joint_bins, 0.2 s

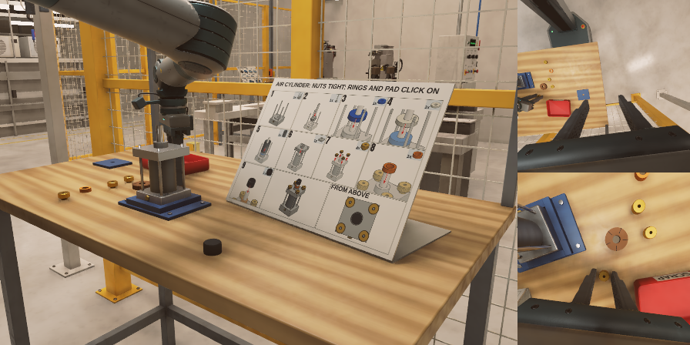R joints 68 27 -89 90 -110 81 -88, 613 -125 857, 0 -1 -100, 46 89 -1, 36. L joints 118 57 -93 98 -72 107 -136, 560 383 1296, -1 -1 -100, -1 100 -1, 70. Torso joints 814. Base. Camera -100 -953 1140, 76 60 -24, 62 -79 -1

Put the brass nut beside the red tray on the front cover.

128 128 128 127 128 128 128 71 128 128 128 128 128 128 128 140 128 128 128 128
